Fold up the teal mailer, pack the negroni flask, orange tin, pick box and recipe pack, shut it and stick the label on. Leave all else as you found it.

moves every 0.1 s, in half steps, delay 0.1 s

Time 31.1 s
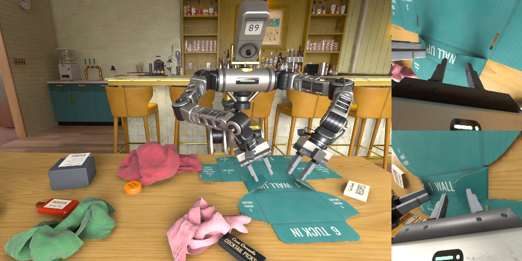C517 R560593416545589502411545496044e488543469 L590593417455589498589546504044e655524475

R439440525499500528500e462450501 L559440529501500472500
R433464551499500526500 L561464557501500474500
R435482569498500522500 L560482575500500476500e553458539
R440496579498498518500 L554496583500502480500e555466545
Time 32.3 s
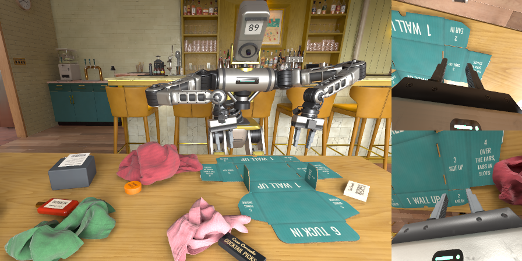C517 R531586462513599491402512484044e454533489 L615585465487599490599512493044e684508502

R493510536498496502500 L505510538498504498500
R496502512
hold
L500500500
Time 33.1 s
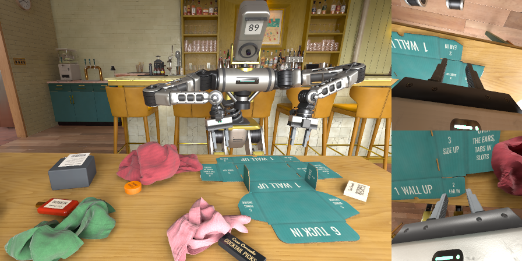C517 R529587468512599490402510483044e452533491 L616587472488599489599511491044e685509505

R496546492512524500500 L500546494512474500500
R496544492512526500500 L500544496512474502500
R496542494510524502500 L498542496510476502500
R498538496508518502500 L498538496508480500500
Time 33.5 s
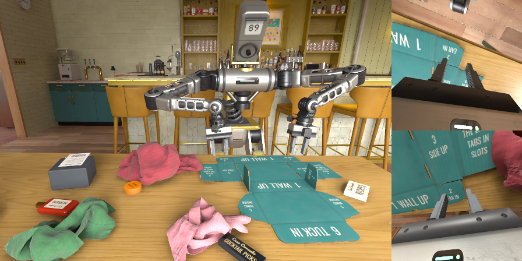C517 R528597467511599497401511502044e454538491 L616597471489599496599511511044e682512499

R500530496504510500500e504506498 L498530498506488500500
R500520498 L498520500
R500508500
L500502500
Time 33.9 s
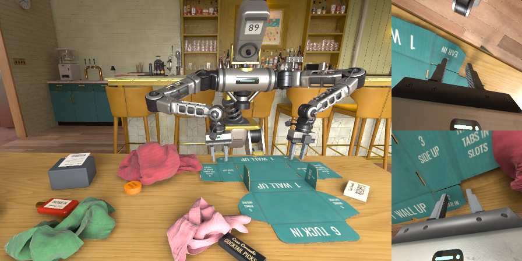C517 R528603466510599498401510509044e455540491 L615603471490599498598510519044e680515496

hold
hold
R508502502 L492500498
R516502502 L486500498
R522502502 L482500498
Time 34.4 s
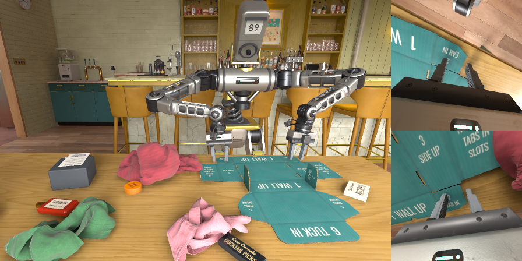C517 R529603466510600498401510509045e456540490 L614603471490599498598510518044e679515495

R520502502504500498500 L484500498502500500500
R518498502516498496500 L486498498514502504500
R518492502528494493500 L488492500526504507500
R518488502532492491500 L486488500530508509500
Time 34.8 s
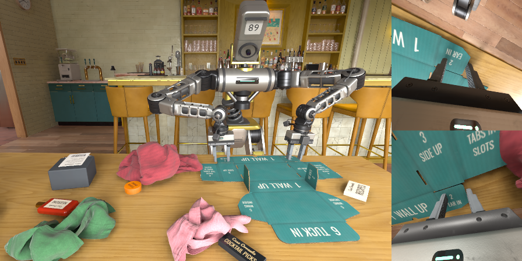C517 R530603466508599507401508509046e458541488 L613603470491599506598508518046e678515493

R516484504530488491500 L484484502530512511500e484496482
R516482506522478492500 L484484504522522512500
R516480508512472490500 L484482504510528512500
R518472506506476480500 L482472502502524520500
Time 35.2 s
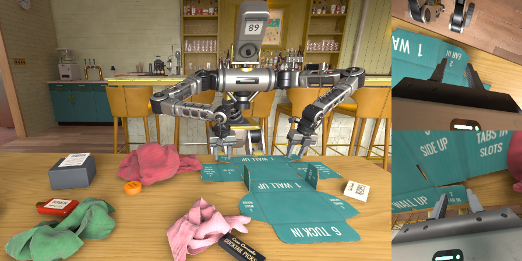C517 R531600467508596526400509497046e462540484 L612600471489596525599509507045e675514489

R522464504503486470500 L478462500501514528500
R530460503503492462500 L472460501501506536500
R534462501503498460500 L468462499501502540500
R536466501501502462500 L466466499497498540500
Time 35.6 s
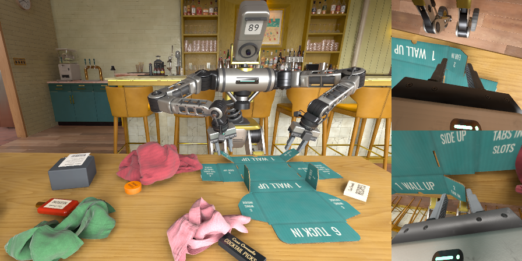C517 R535592468524592530405528489044e459539486 L609592471473592528596528499044e678514493

R536468501495508464500 L464468499491492534500
R542478501487514474500 L458480497484486522500
R548492501482520486500e492498508 L452494495480480512500e502494508
R556510501476520494500 L446510495476480504500
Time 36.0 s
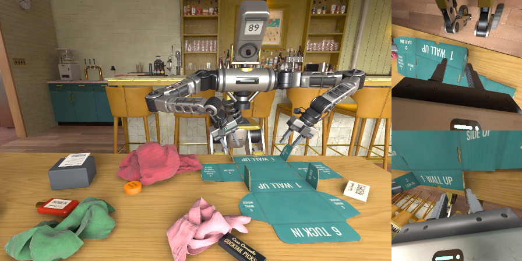C517 R543587468545587522412547493044e455540490 L600587471453587517588547502044e683517500

R560524503474518497500 L440522495474482501500
R558534503482512496500 L442532497482488500500
R550538503490506498500 L448538499490494502500
R536542501 L464542499
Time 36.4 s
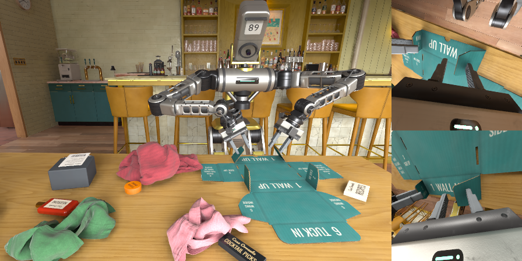C517 R557593468548588503413548496044e461545487 L587593470452588498587548504044e677517492

R524540501 L476540501
R512526500 L488526500
hold
hold
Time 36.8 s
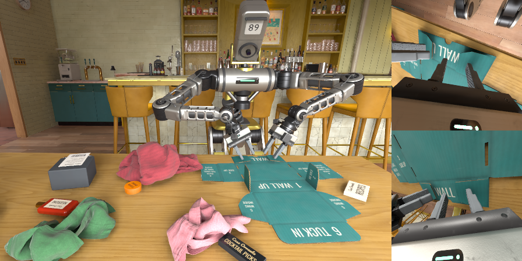C517 R559598469548588502412548496044e463548486 L584598470452588497588548504044e674520489

hold
hold
R488478498500500502500 L508484500502500498500
R474446499500500508500e492488502 L518460500502500494500e512468512
R458424497498500518500e488448486 L532438501500500488500e516450518
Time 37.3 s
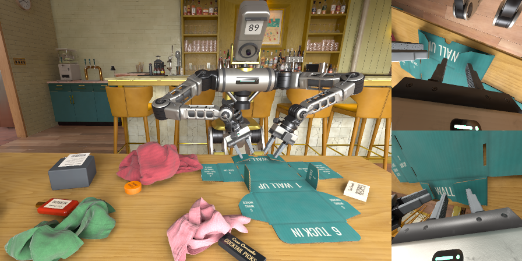C517 R557593468545589502411545496044e462546486 L586594470454589498589546505044e675517490

R446424497499500528503 L540432501500500480500
R436444489501506532500 L534440493501500476500
R428470482503512532505 L518454482501500472506
R421488476503518532500 L491476462501500472500
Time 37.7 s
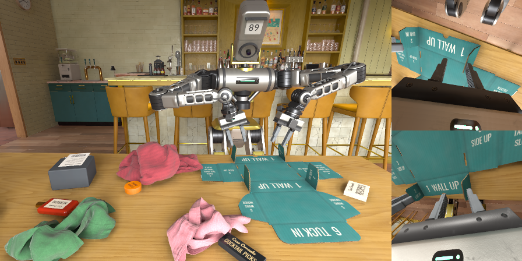C517 R544581466525597501403525500052e460535483 L592581468470595498595530505050e674507490

R417498474501520532504 L467496445501500474505
R413504472503522530500 L455504437501500474500
R409508470503524526500 L453506435501500474512e393484438
R407510466502528520500 L455514439501500474500
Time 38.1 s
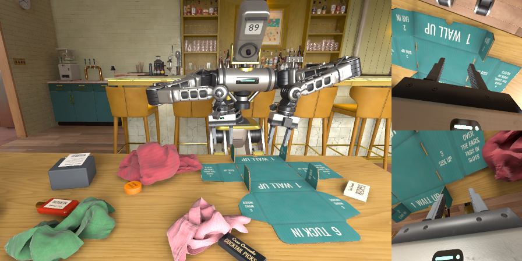C517 R525581460503600500401503516056e456531486 L584581455489599500599511505067e655503477

R407514464502530514500 L461524447502500478517
R415514466502528510500 L475538469500500488500
R431512471502522506500 L492544486498500496500
R462506485500512504500 L500532498
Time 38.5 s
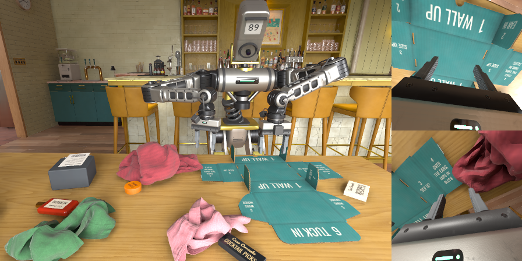C517 R509584454496600502406496534056e451530492 L578587448500600500600500505084e642505471

hold
R500500500
L500500500500500500500
hold
L500500500
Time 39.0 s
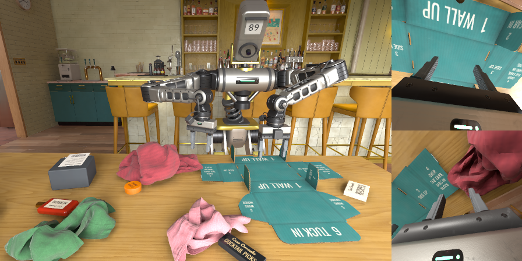C517 R506584452495600502407495537056e450529494 L578590448500600500600500505084e641507470

R500504498 L500502500
R498524496 L500520500
R496548492e504510498 L500542500
R496560490e506512496 L500548500
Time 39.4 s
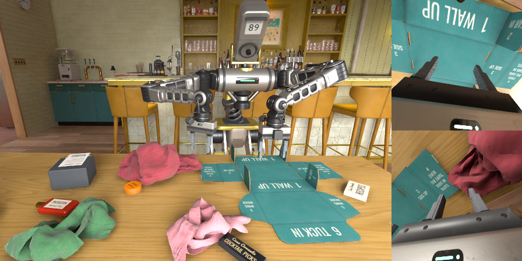C517 R505586452495600502407495537056e450530494 L578591448500600500600500505084e641508470

R496560488 L500544500
R496548492 L500534500
R498532496 L500524500
R500522500 L500520500
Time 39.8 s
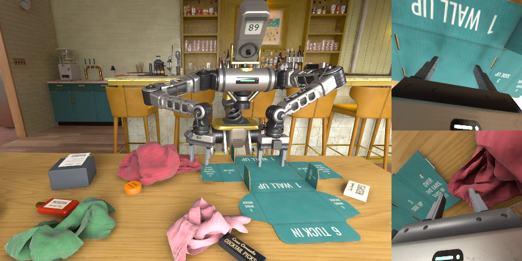C517 R504598450495600502407494537056e451533493 L578601448500600500600500505084e639514469

R500520500500500500472 L500518500
R500512500 L500512500
R498506500
hold
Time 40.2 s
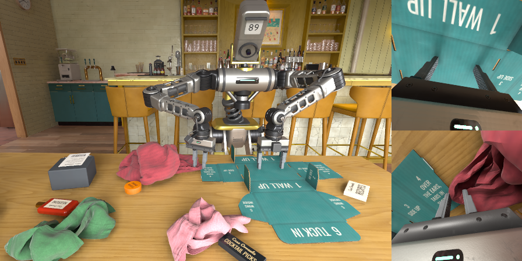C517 R505602450495600502407495537028e452535493 L578603448500600500600500505084e639515469

hold
R498502498500500500490
R498502498500500500490
R498502498500502500491
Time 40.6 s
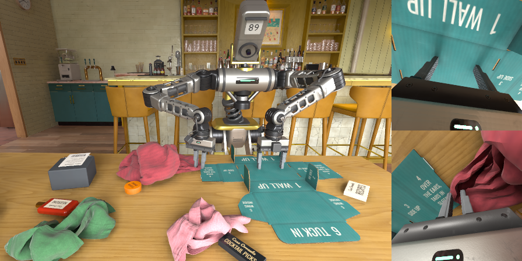C517 R505602450495600502407495537019e451535493 L578603448500600500600500505084e639515469

R498502498500502502491
R498504500502500502495
R498504500502500500495
hold
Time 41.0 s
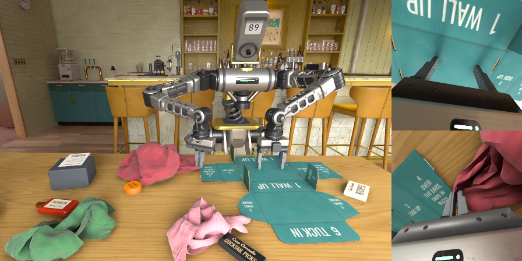C517 R505601450495600501407495537004e451535493 L578603448500600500600500505084e639515469

hold
hold
hold
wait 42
R484504504500500504500
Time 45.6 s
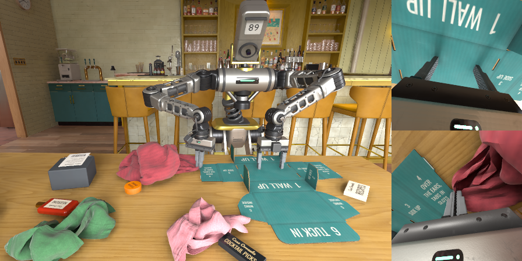C517 R504602450496600502407495538003e451535493 L578603448500600500600500505084e639515469

R468504511502500506500
R456504515502500506500
R450504517502500506500
R444502519504500508500
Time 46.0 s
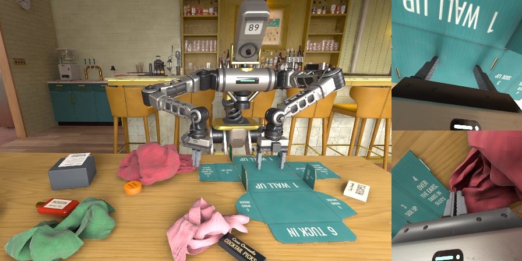C517 R499602452493600503408493537003e448533498 L578603448500600500600500505084e638515469

R442502523504500510500
R439502525504502510500
R437504525504502512500
R444502523502500510500
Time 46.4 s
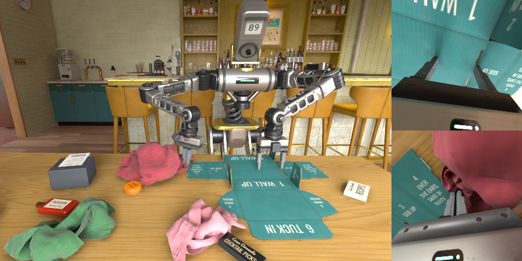C517 R489601456489599505408488537003e445531503 L578603448500600500600500505084e638515469

R446502521502500510500
R464502515
hold
hold
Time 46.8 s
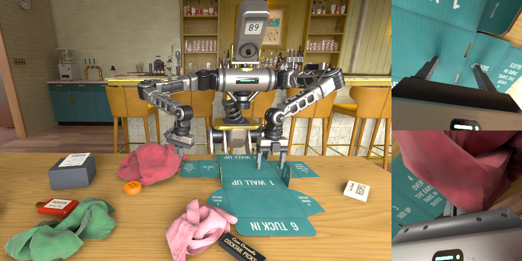C517 R481601460485599505408484537004e442529509 L577603448500600500600500505084e638515469

hold
hold
hold
hold
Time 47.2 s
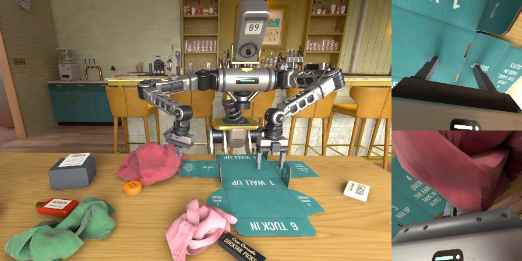C517 R480601460485599506408484537004e441529509 L577603448500600500600500505084e638515469

hold
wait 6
L508494502e504486502
L510478508500502500486
L509476528500504502500
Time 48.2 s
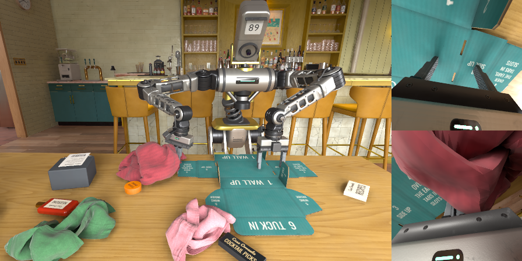C517 R479601460485599506409483537003e441529509 L578602448500600500600500505084e638514469

R498504500 L511488550500506500484
L513498558500506500500
L513502558500506500491
L509506554
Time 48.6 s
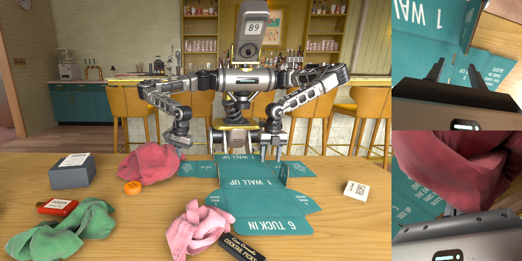C517 R479601460484599506409483537003e441529509 L581599459500600500600500501047e643510470

L505508550502502500493
L503510548e500496500
L503508544
L501504526
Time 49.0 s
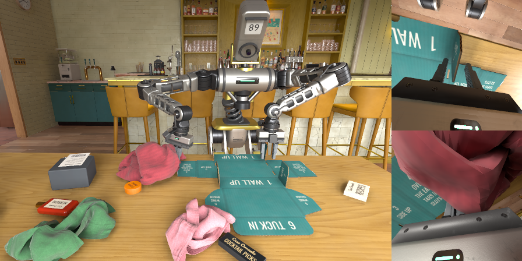C517 R479601460484599506409483537003e441528509 L582601470500600500600500499040e645509471

L500502510500500500500
hold
L498502500500500500460
hold
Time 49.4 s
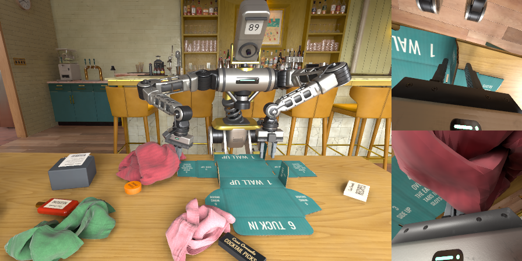C517 R479601460484599506409483537003e441528509 L582601472500600500600500499040e645510471

hold
L508502500
hold
hold
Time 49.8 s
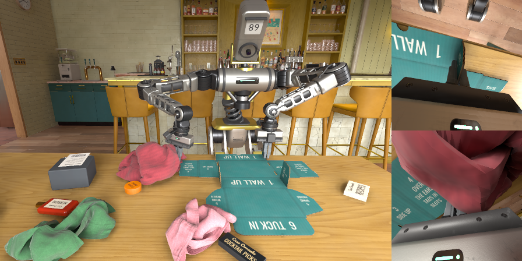C517 R480601461485599506408484537003e441529509 L581601471498600500600502499002e644510471

hold
L510502502
L514502502
L520502502
L522502502
L524502501
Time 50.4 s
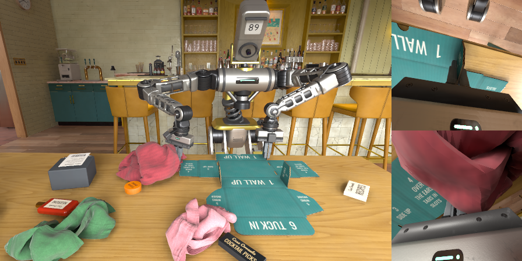C517 R480601461486599506408484537004e441529509 L582601472497600500600503499002e646510472

L524502503
L526502503
L526504501
R486502498500502506500 L528504501
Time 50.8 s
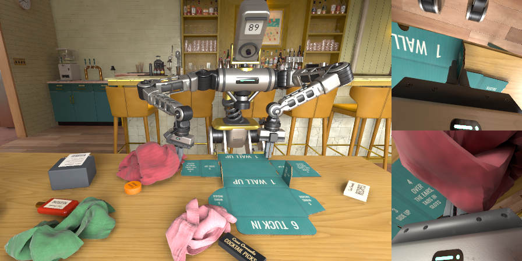C517 R481601461486599506408485536005e442529509 L584601472496600499600504499002e649510473

R484502498500502506490 L528504503
R482502496 L528504503
L516500500
L516502500
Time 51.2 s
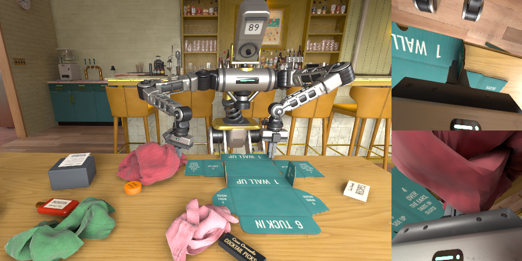C517 R480601461485599507409483537002e441529509 L587601472498600500600502499002e651509473

L512502502
hold
hold
hold
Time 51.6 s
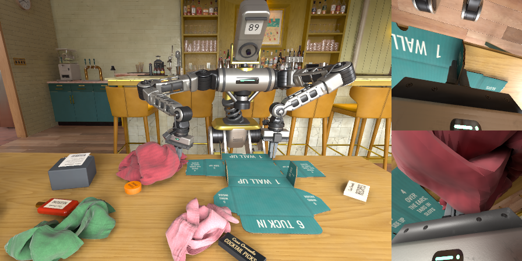C517 R480601461485599507409483537002e442529509 L588601472498600500600502499002e651509474

hold
R496506498
R496512498
R494516498
R494518498
R494518500
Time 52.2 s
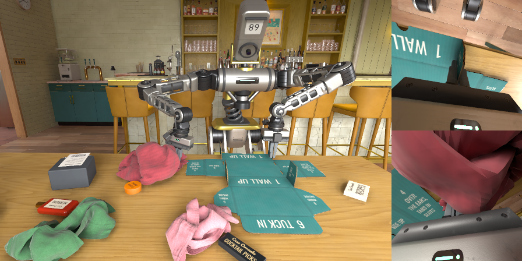C517 R480602461485599507409483537002e442529509 L588601472498600500600502499002e651509474

hold
hold
L516502498
L524502498
L530502497
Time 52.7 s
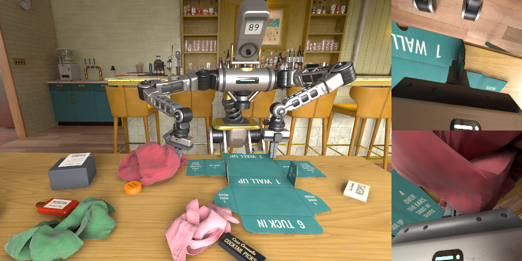C517 R480603461485599507409484537002e442529508 L589601472497600499600503499002e653509474

L534502497
L532502495
L520500496
L512500498
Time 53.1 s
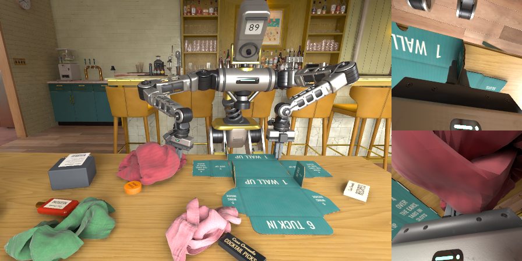C517 R480603460485599507409483537002e442529508 L595601472500600500600500499002e656509476

hold
hold
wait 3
L498500496
hold
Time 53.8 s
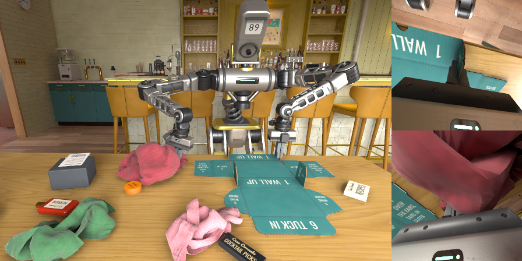C517 R480603460484599507409483537002e442529508 L596601472500600500600500499002e657509477

hold
hold
R488502504498500498500
R478490508498502494500
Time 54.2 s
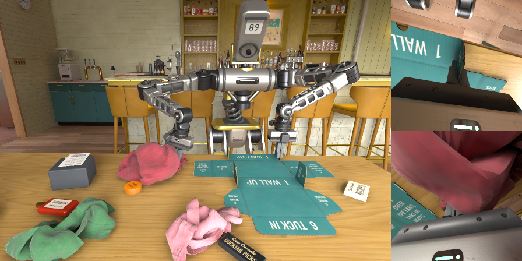C517 R479603461485599506409484537002e441529510 L596601471500600500600500499002e657509477

R470488507496498490500
R464490501494494486500
R458496499494492486500
R454498499494490486500
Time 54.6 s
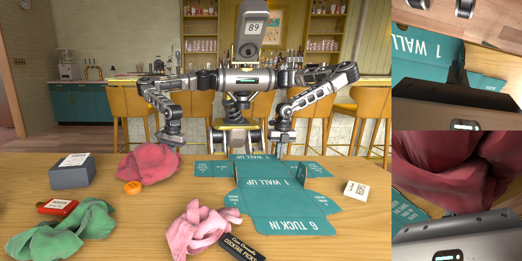C517 R472601462493600503407492535002e439526516 L596601471500600500600500499002e657509477

R456500499494490484500
R460500499494492486500
R474500499496494492500
R490500498500498498521
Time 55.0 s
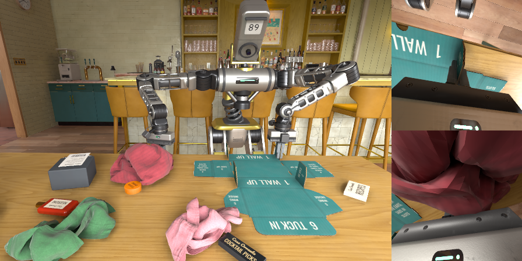C517 R463601462502600499404503529002e437521525 L596601471500600500600500499002e657509477

hold
hold
hold
hold
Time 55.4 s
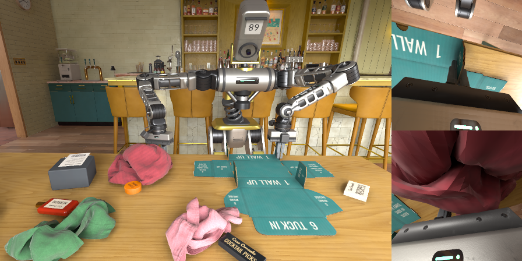C517 R463601461503600499404503529022e436521525 L596601471500600500600500499002e657509477

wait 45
R502496500
R508480500500500504500
R518462498502500508500
R528454495504498508500
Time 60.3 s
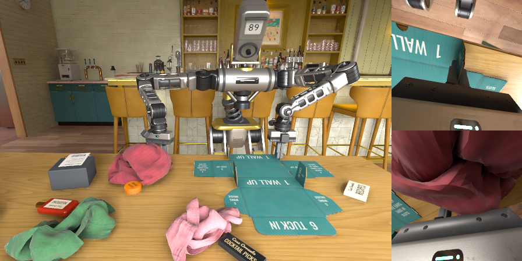C517 R464599461502600499404502529023e436521525 L596601471500600500600500499002e657509477

R538450493502496508500
R552446491502494506500
R566442487502492504500
R564446487500492502500
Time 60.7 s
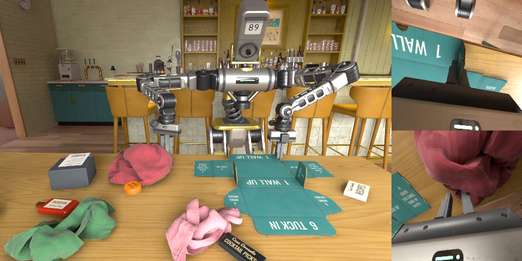C517 R474586460496600501403496526023e438523518 L596601471500600500600500499002e657509477

R552456489500494502500
R530476493
R512492498
hold
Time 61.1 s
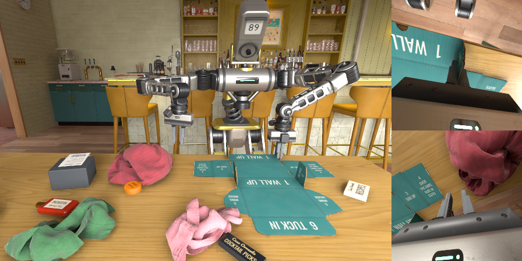C517 R483579458494600501403494522023e440524512 L596601471500600500600500499002e657509477

hold
R515500470494502500506e507498476
R531498435486504500514 Le492492498
R544496413480506500500
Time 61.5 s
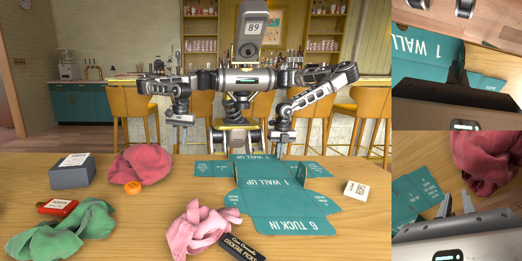C517 R485579453494600498403495523036e440523510 L596601471500600500600500499002e657509477

R548496405478508502508
R550494401478508502500
R550496401478508502506
R552500403478506502500
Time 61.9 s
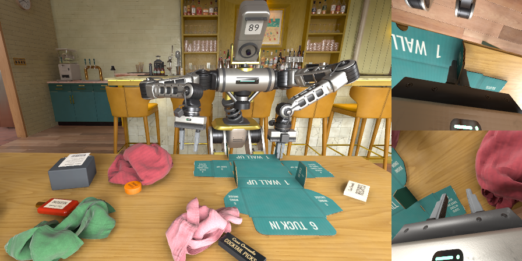C517 R495578433492598483404498529051e448526496 L596601471500600500600500499002e657507477

R552504403478506504504
R554508403478506504500e561506439
R554512405478504506504
R554514407478504506500
